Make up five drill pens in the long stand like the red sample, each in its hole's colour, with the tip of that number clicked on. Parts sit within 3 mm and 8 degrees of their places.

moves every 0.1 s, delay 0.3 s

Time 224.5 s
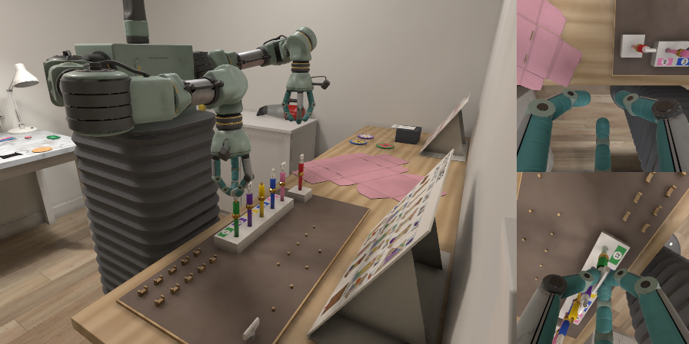C521 R484577427505600497418506557001t500489646i506504645m496505644e438517373 L532553524500600500495500400035t500526647i522487646m478487646e520500593

R498511499
R498507499
R498501499
R498497499
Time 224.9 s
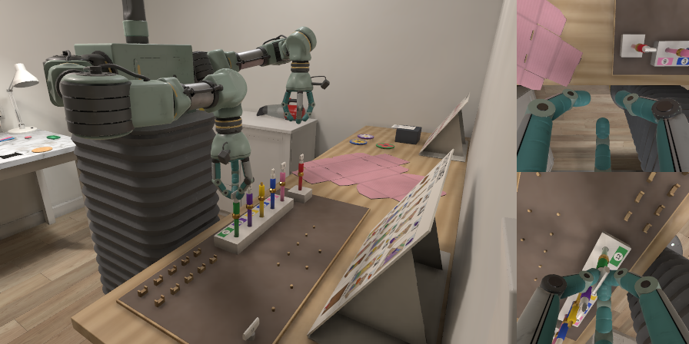C521 R484579427505600496418506557001t500489646i506504645m496504644e438518373 L532553524500600500495500400035t500526647i522487646m478487646e520500592

R498493499
R498491500
R498490500
hold
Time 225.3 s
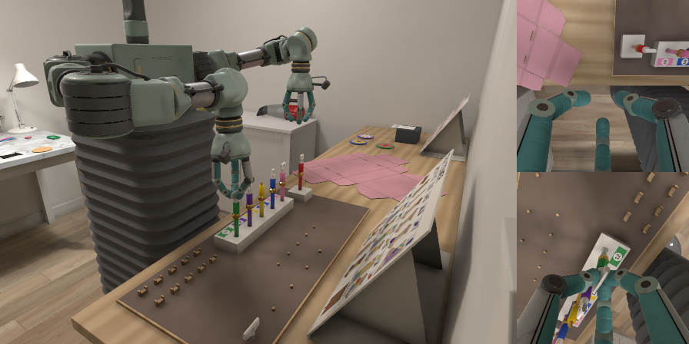C521 R484578427504600497418505557001t500489646i506505645m496505644e438517373 L532553523500600500495500400035t500526647i522487646m478487646e520500592

R498496500
hold
hold
R498503500
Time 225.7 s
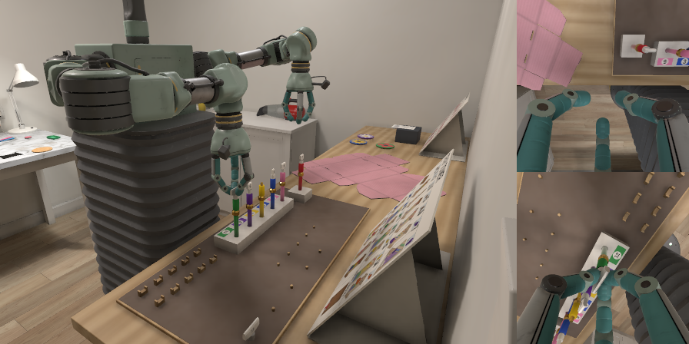C521 R484576427504600497418505557001t500489646i506505645m496505644e438516373 L532553523500600500495500400035t500526647i522487646m478487646e520500593

R498506500
R497507501
R498505500
hold
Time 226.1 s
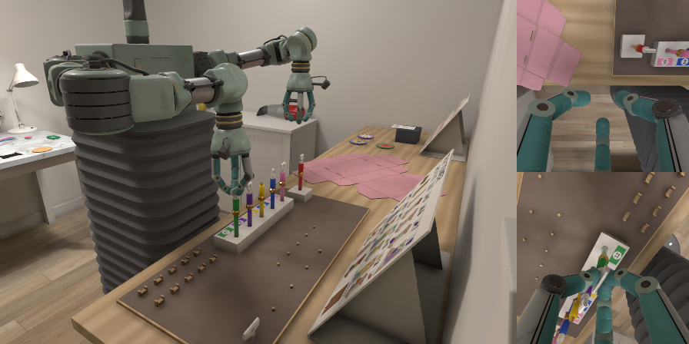C521 R484577427504600497418505557001t500489646i506505645m496505644e438517373 L532553523500600500495500400035t500526647i522487646m478487646e520500593

hold
hold
Rt500511494i488493492m511492492
Rt500500499i499500500m501500500
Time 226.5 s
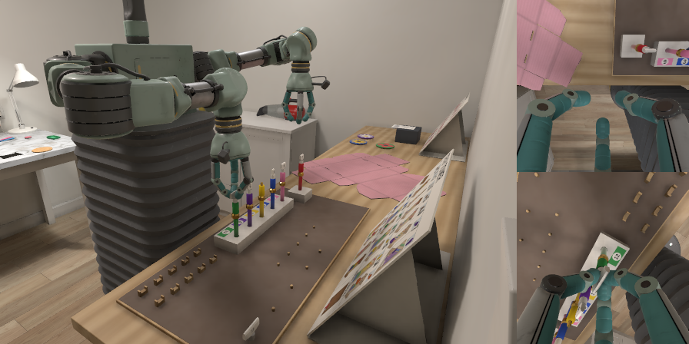C521 R483578427504600497418505557002t500488646i506505645m496505644e438518373 L532553523500600500495500400035t500526647i522487646m478487646e520500593

Rt500498500i501501500m499501500
Rt500498500i502501500m498501500
Rt500497500i503501500m497501500
Rt500493500i508504500m491504500
Rt500486500i512506501m485507501
Rt500491500i511506501
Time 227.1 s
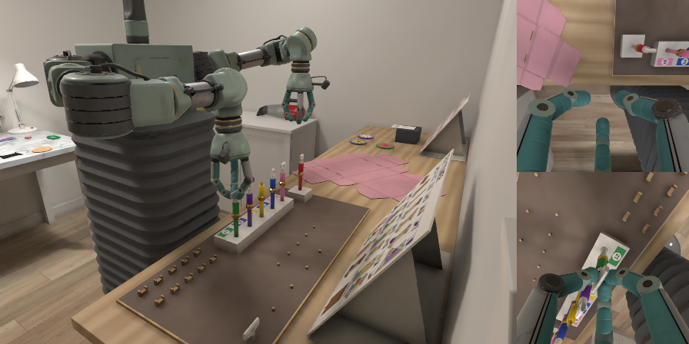C521 R483578427504600497418505557009t500484646i509506645m493506645e438518373 L532553523500600500495500400035t500526647i522487646m478487646e520500593

Ri508504501
Rm496502501
hold
hold
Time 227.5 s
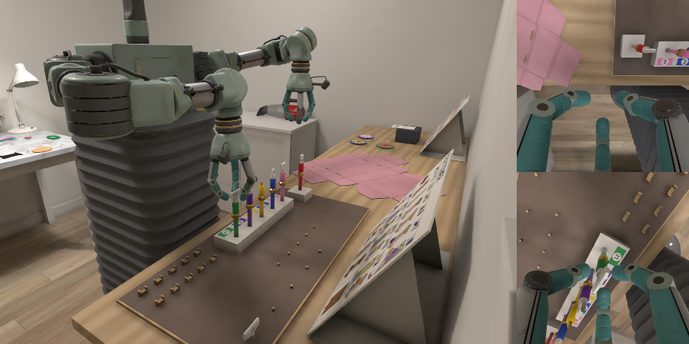C521 R483578427504600497418505557033t500474646i520512646m480513646e438518373 L532553523500600500495500400035t500526647i522487646m478487646e520500593

R499493500i501500500m499500500
R499484500
R500476491
R502473476501500501500
R504480457
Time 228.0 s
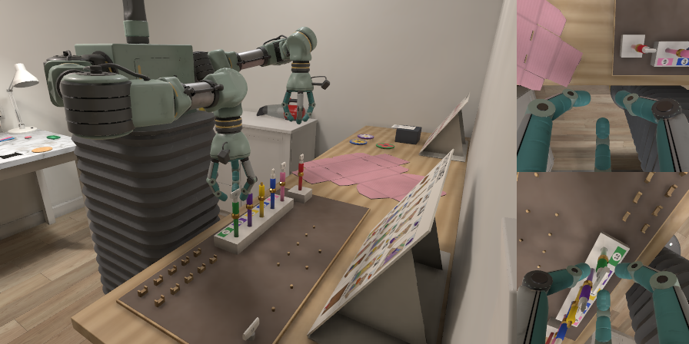C521 R484578427504600497418505557036t500474646i522513646m478513646e438516373 L532553523500600500495500400035t500526647i522487646m478487646e520500593

R506491444501499501500
R507503437
R508510435
R509515436500499501500
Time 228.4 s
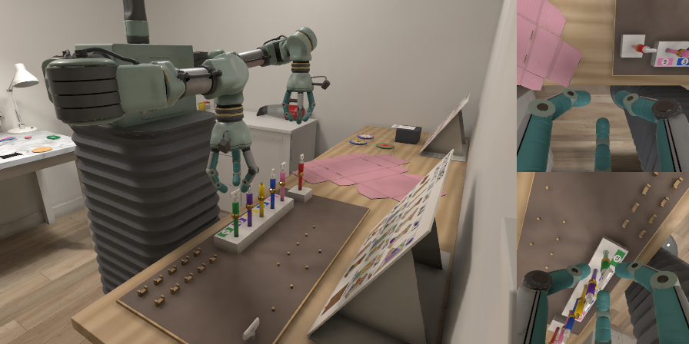C521 R485570418503600498418504557036t500474646i522513647m478513646e431511369 L532553524500600500495500400035t500526647i522487646m478487646e520500593

R508518437
R508522438500499501500
R507524438500499500500
R507528440500499500500
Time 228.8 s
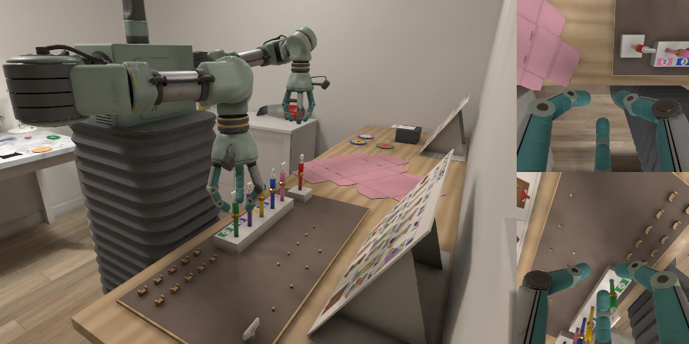C521 R488574396502600499417502556036t500474646i522513647m478513646e423512365 L532553523500600500495500400035t500526647i522487646m478487646e520500593

R507530442500499500500
R506534447500499500500
R506537453500499500500
R504536465
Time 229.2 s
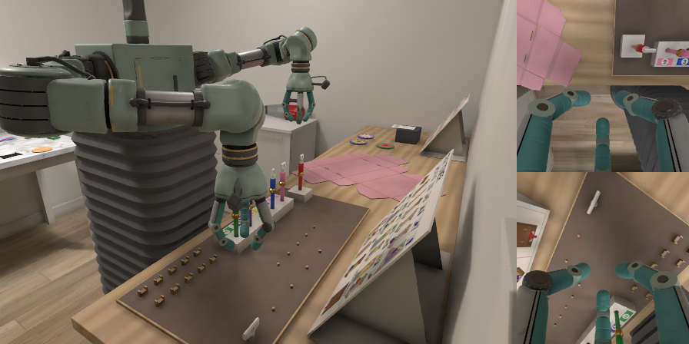C521 R492583375501600500416501555036t500474646i522513647m478513646e421517364 L532553523500600500495500400035t500526647i522487646m478487646e520500593

R502532477500499500500
R500523488
hold
hold
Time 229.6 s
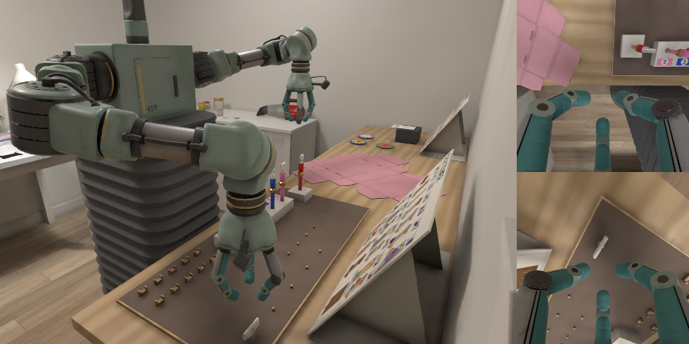C521 R494595359501600501416500554036t500474646i522513647m478513646e425524366 L532553523500600500495500400035t500526647i522487646m478487646e520500593

R499499501
hold
hold
hold
